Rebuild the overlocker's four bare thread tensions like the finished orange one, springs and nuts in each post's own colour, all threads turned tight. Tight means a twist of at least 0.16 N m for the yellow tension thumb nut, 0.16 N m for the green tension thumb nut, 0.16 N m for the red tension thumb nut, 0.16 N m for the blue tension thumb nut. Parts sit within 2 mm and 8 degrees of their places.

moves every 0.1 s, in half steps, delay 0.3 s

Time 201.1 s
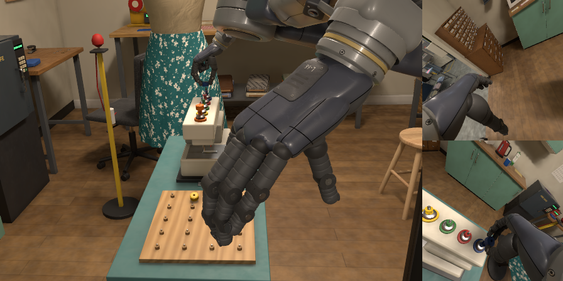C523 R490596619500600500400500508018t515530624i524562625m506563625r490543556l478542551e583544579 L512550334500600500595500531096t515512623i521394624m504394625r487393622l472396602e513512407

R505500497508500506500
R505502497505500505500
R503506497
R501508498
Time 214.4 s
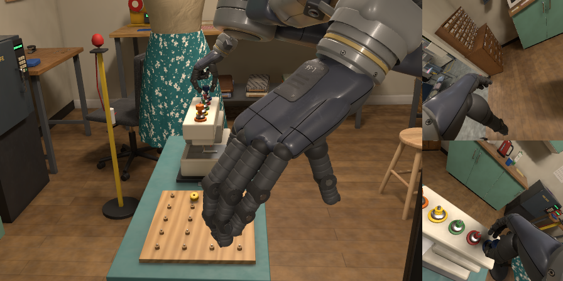C523 R492601614500600500400500508028t516526625i523568625m506570626r490541566l478539559e587546579 L512551333500600500595500531096t515512623i521394624m504394625r487393622l472396602e513512407

R510500531
Ri499493499m500499500
Rm500501501
Ri499492499
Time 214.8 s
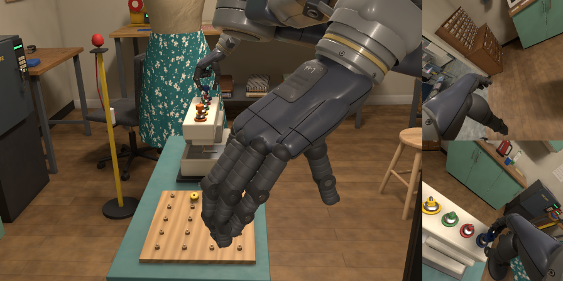C523 R493601622500600500400500508029t515526625i524573626m506567625r490541566l478539559e583547579 L512551334500600500595500531096t515512623i521394624m504394625r487393622l472396602e513512407

R501498498i499491499
R481498499i499491499
R462496497i499491499
R468496481i500496499e475490500
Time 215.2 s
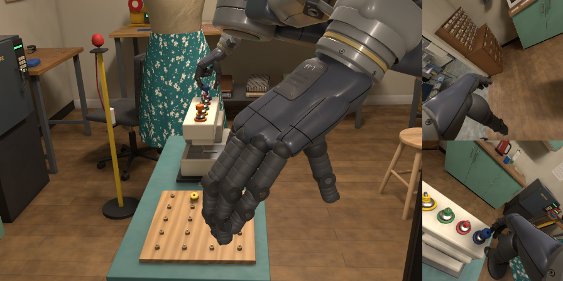C523 R494601623500600500400500508029t515526625i524572626m506568626r490541566l478539559e583547579 L512550334500600500595500531096t515512623i521394624m504394625r487393622l472396602e513512407

R487498464i501503500
R498498453i501505501
R502498450t506502500
R519498462t508505499i500502500
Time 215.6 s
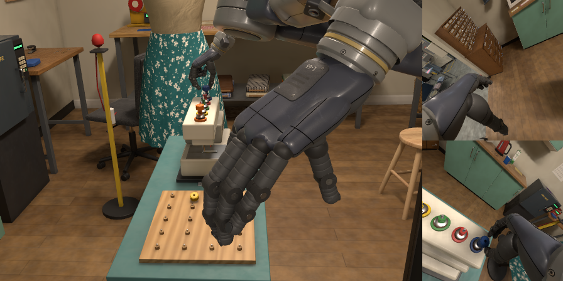C523 R488601621500600501400500508027t510524625i523563625m506568626r490541566l478539559e579545579 L512550334500600500595500531096t515512623i521394624m504394625r487393622l472396602e513512407

R537498484t506506499
R534498514t501501500
R517498533t499500500e490498501
R510500547e474494502
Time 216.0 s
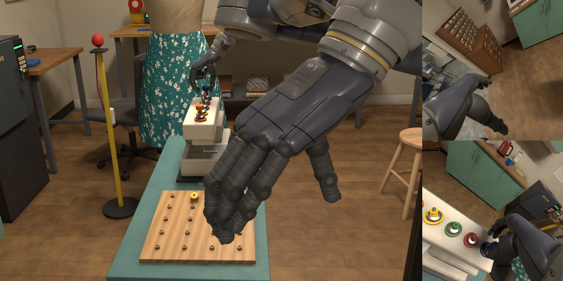C523 R491601614500600501400500508027t516526624i524567625m506568626r490541566l478539559e587546579 L512550333500600500595500531096t515512623i521394624m504394625r487393622l472396602e513512407

R506500548m499494498
R487498532m500494498
R468498510i499494499m500499499
R469496483i500498500m500501500
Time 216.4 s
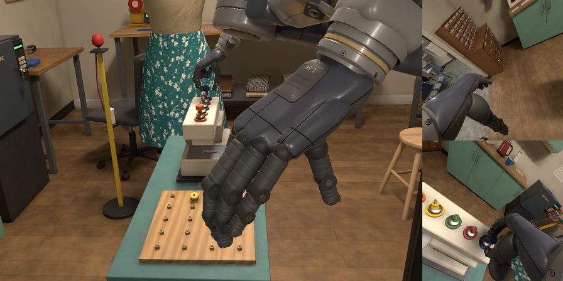C523 R493601620500600500400500507030t516526624i525572626m506570626r490541566l478539559e583546579 L512551333500600500595500531096t515512623i521394624m504394625r487393622l472396602e513512407

R487496464
R496496453
R502498450e523496502
R519498462t506506500e533494502
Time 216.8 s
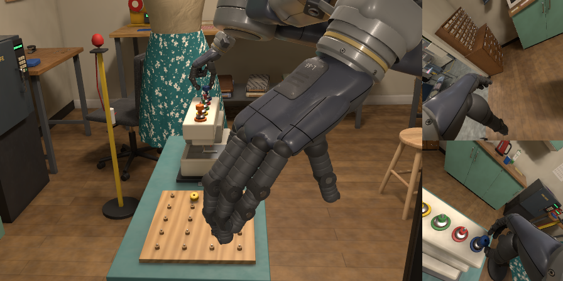C523 R488601622500600500400500508028t513524624i524567625m506568625r490541566l478539559e579546579 L512550334500600500595500531096t515512623i521394624m504394625r487393622l472396602e513512407

R537498484t505506500
R533498514t501501500
R517498535t499500500
R512500547t498499500
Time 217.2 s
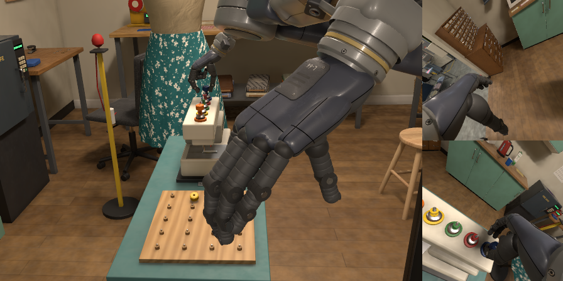C523 R491601614500600501400500508027t515526624i524568625m506568625r490541566l478539559e587545579 L512550333500600500595500531096t515512623i521394624m504394625r487393622l472396602e513512407

R505500544m500493499
R487500532
R468498510i498494499m500499500
R469498483m500501500
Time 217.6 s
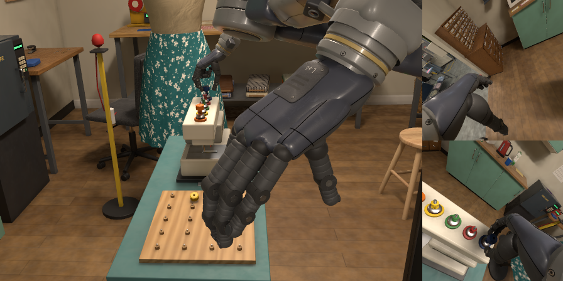C523 R493601620500600500400500507030t515526624i525572626m506570625r490541566l478539559e583546579 L512551333500600500595500531096t515512623i521394624m504394625r487393622l472396602e513512407

R486496462i499500500e507494502
R496496453i500501500e523494502
R502496452t505503500e521496503
R520496464t508506499
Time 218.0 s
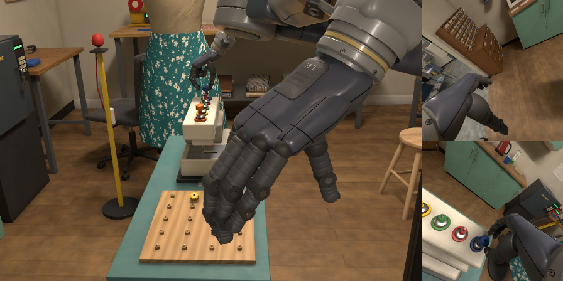C523 R488602622500600500400500508028t512524625i523567625m506568625r490541566l478539559e579546579 L512550334500600500595500531096t515512623i521394624m504394625r487393622l472396602e513512407

R537498484t506507499
R534500514t501502500
R517498535t499500500
R510500547t498499500
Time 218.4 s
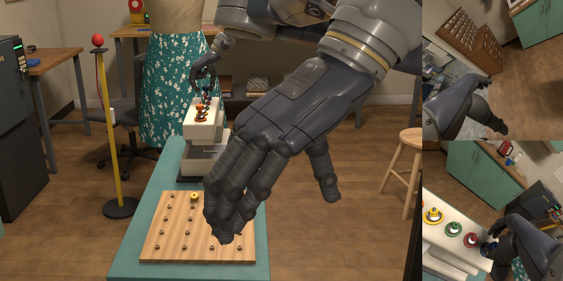C523 R491601614500600501400500508027t516526624i523568625m506568625r490541566l478539559e587546579 L512550333500600500595500531096t515512623i521394624m504394625r487393622l472396602e513512407

R505500546m499493498
R487500532m499495498
R468498510i499494499m500499500
R469496483i500498500e475490500
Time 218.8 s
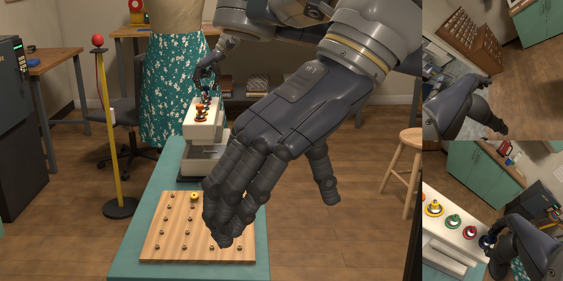C523 R493601620500600500400500507030t516526624i525572626m507570626r490541566l478539559e583547578 L512551333500600500595500531096t515512623i521394624m504394625r487393622l472396602e513512407

R487496464m500501501
R496496453
R500498452
R509498479t508505500
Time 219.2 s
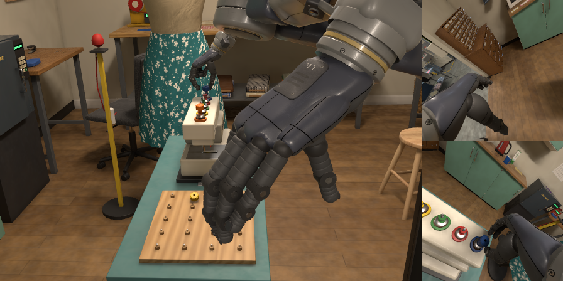C523 R488601622500600500400500508028t512524624i524568625m506567625r490541566l478539559e579545579 L512550334500600500595500531096t515512623i521394624m504394625r487393622l472396602e513512407

R520498515t506507500
R518498520t502503500
R508498508
Rt498499500
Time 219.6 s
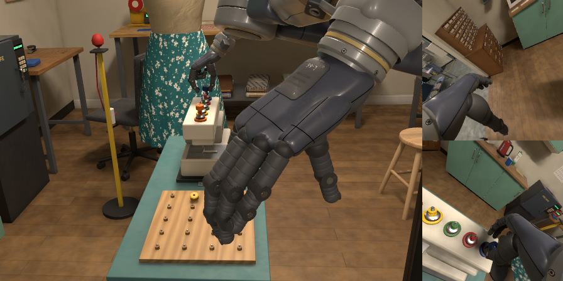C523 R489601616500600501400500508028t516525624i524568626m506568625r490541566l478539559e583546579 L512550333500600500595500531096t515512623i521394624m504394625r487393622l472396602e513512407

hold
hold
R501498498
Rt500505500i500494500m500495500
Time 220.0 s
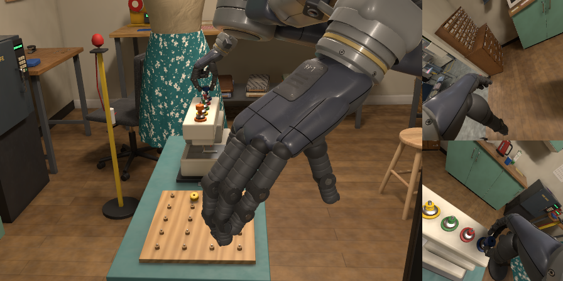C523 R491601619500600500400500508027t516526624i524568626m506568625r490541566l478539559e583546579 L512550334500600500595500531096t515512623i521394624m504394625r487393622l472396602e513512407

hold
Rt500505500i500494500m500494500
Rt500500499i500499500m500494500
Rt500506498i499496498m500497498
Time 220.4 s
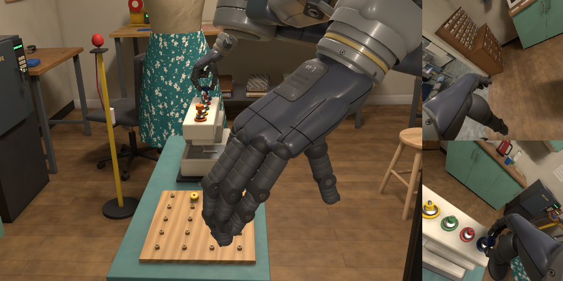C523 R491601619500600500400500508022t515528625i524565626m506565626r490541566l478539559e583546579 L512550334500600500595500531096t515512623i521394624m504394625r487393622l472396602e513512407

Rt502519494i498490497m500492496r500500498l501501498
Rt502526492i498488496m499490495r500500497
Rt502524492r500500497l501501497
Ri498488496r500500497
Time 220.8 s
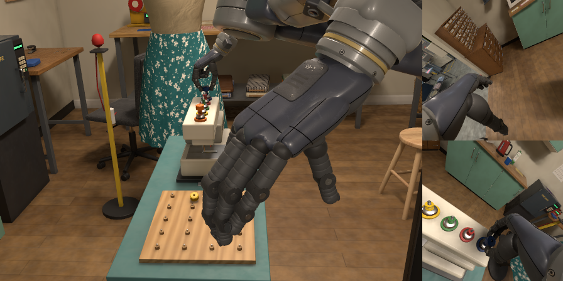C523 R491602619500600500400500508018t515529624i524562625m506562625r490541565l478539559e583546579 L512550334500600500595500531096t515512623i521394624m504394625r487393622l472396602e513512407

Rr500500497l500500498
R501496498500514500500t502523492i498487496r500500497l500500498
R502496500500540500500e521478503
R502496500500558500500t503525491m500490495r500501497l500501498
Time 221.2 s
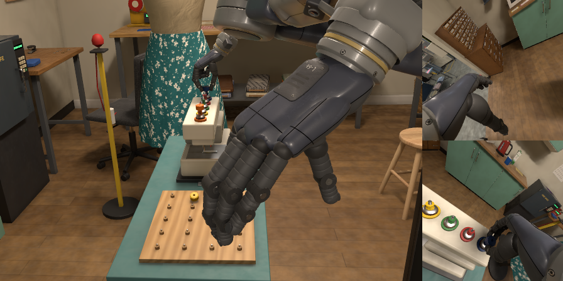C523 R491602618500600500400500508017t515530624i524562625m505562625r490541561l479540555e583546579 L512550334500600500595500531096t515512623i521394624m504394625r487393622l472396602e513512407

R502498500500562500500i498487495m500489495l500501498
R502498500500564500500t506526490r500501497l500501498e497452505
R502498500500566500500r500501498l500501498
R502498500500566500500
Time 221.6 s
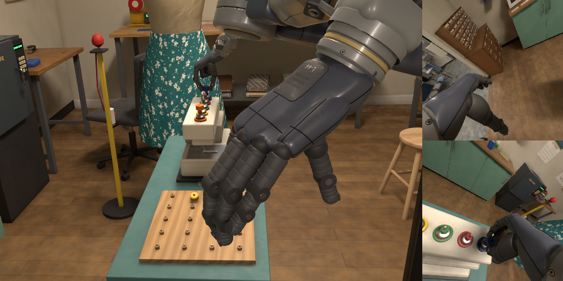C523 R491601618500600500410500543016t512530624i524561625m505562625r490541558l478541553e587540579 L512550334500600500595500531096t515512623i521394624m504394625r487393622l472396602e513512407

R502496500500564500500t509527489i497487495m500488494r500501499
R502496500500564500500t510530488i497486495m500486494e454478499
R504498501500566500500t510531487i496485494m500485493
R504496501500552500500t511531487
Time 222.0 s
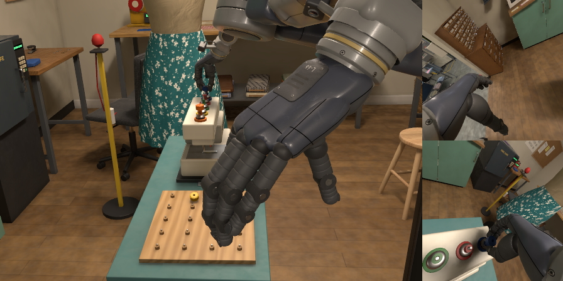C523 R491602618500600500445500583016t511531624i525560625m506562625r490542556l478542551e582533580 L512550334500600500595500531096t515512623i521394624m504394625r487393622l472396602e513512407

R504496499500526500500
hold
Rt513532487
hold
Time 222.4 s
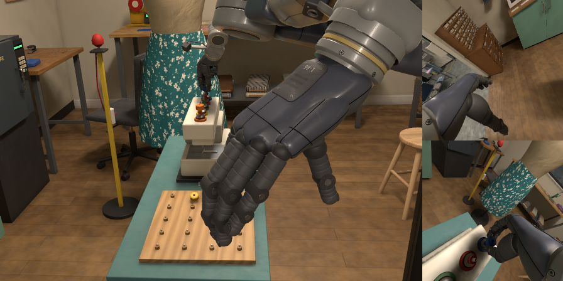C523 R490601618500600500471500596016t510530624i524560625m507562625r490543556l478542551e575531580 L512551334500600500595500531096t515512623i521394624m504394625r487393622l472396602e513512407

Rt507517495i498492497m499492497
Rt499500500i500499500m500499500
Rt500499500i500501500m500501500
Rt500498500i500503500m500503500
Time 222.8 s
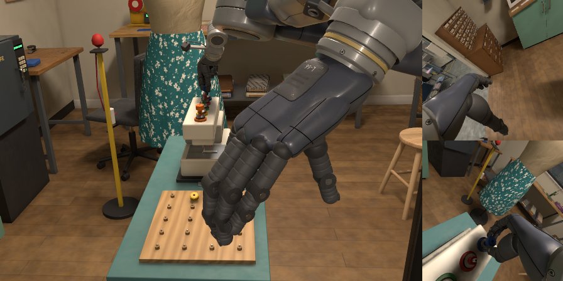C523 R490601618500600500471500596016t511530624i524561625m507562625r490543556l478542551e575531580 L512550334500600500595500531096t515512623i521394624m504394625r487393622l472396602e513512407

Rt501497500i499504500m500504500
Rt502493500i500508500m500508500r500499502l500499501
Rt503492500i500510500m500508500r500497503l501497503
Rt503494500i500507500r500498506l500499504
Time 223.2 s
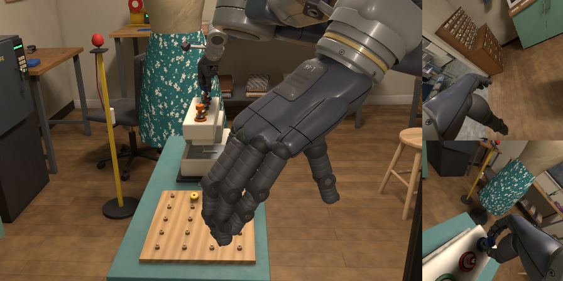C523 R491601619500600500471500596023t510527624i524564625m507565625r490543556l478542551e575531580 L512550334500600500595500531096t515512623i521394624m504394625r487393622l472396602e513512407

Rt503498500r500499504l500499503
Rr500500503l500501504
Rr500500502l501499504
Rr500500502l501499504
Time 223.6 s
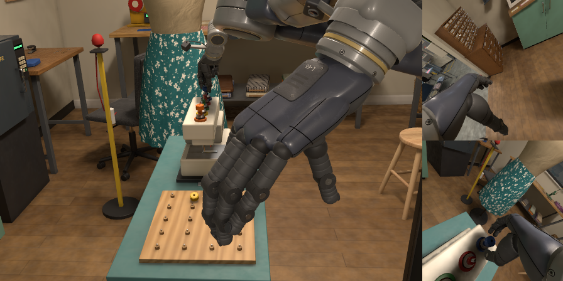C523 R491601619500600500471500596039t514520624i524573625m507573625r490540562l478540555e575531580 L512550334500600500595500531096t515512623i521394624m504394625r487393622l472396602e513512407

Rr500500502
R501496498r500500502
R501492498r500500502
R502488500
R502480500
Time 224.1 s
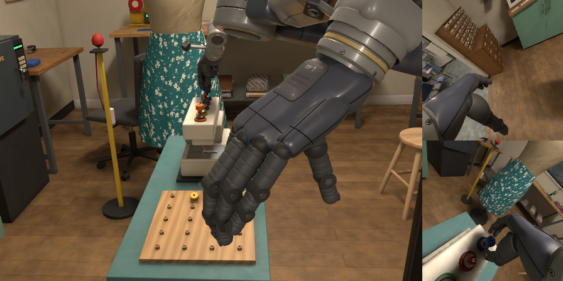C523 R491601618500600500471500596039t515520624i524573625m507573625r490540564l479539559e575531580 L512550334500600500595500531096t515512623i521394624m504394625r487393622l472396602e513512407

R503470497
R502460485500498500500
R503454464500494500500e510470499
R505460439500490500500e514466499
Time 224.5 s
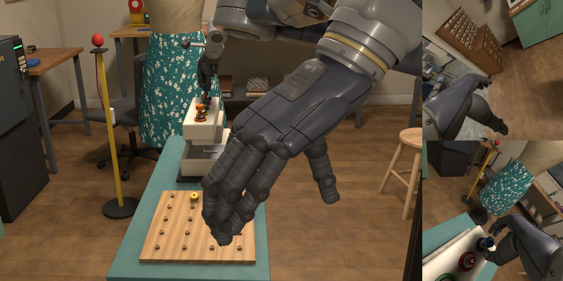C523 R491598619500600500471500596039t515520624i524573625m507573625r490540566l479539560e575529580 L512550334500600500595500531096t515512623i521394624m504394625r487393622l472396602e513512407

R508474416498484500500e520476499
R506484402496478499500e520482499
R505488398496476499500e518486499
R505490398496474501500e512490499
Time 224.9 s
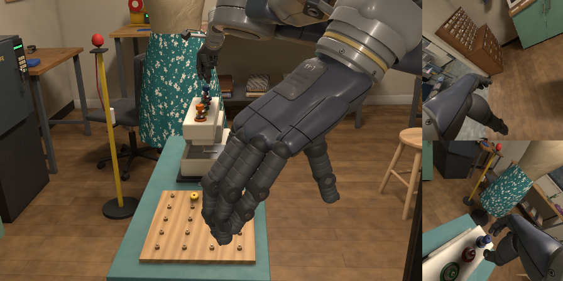C523 R491590609500600500466500594039t515520624i524573625m507573625r490540566l479539560e579523579 L512551334500600500595500531096t515512623i521394624m504394625r487393622l472396602e513512407

R507494397494472501500e512492499
R507496397494470500500e504496499
R506496400494468500500e502498500
R506500400494466500500e498502500
